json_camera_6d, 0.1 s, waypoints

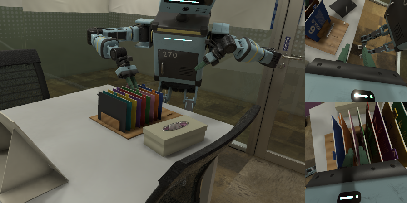R -95 -72 1401, 42 89 -16, -69 20 -70, 18. L 258 -190 1495, -64 50 58, 54 -25 81, 39. Base. Camera 576, 7 -94 -34
{"right": {"position": [-0.095, -0.072, 1.401], "rotation": [0.588, -0.405, -0.700, -0.689, 0.202, -0.696], "gripper": 0.018}, "left": {"position": [0.258, -0.190, 1.495], "rotation": [-0.544, -0.832, 0.109, 0.539, -0.247, 0.805], "gripper": 0.039}, "base": [0.000, 0.000, 0.000]}

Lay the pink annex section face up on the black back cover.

{"right": {"position": [-0.089, -0.062, 1.400], "rotation": [0.582, -0.414, -0.700, -0.691, 0.202, -0.694], "gripper": 0.018}, "left": {"position": [0.257, -0.190, 1.495], "rotation": [-0.543, -0.833, 0.109, 0.539, -0.246, 0.806], "gripper": 0.039}, "base": [0.000, 0.000, 0.000]}
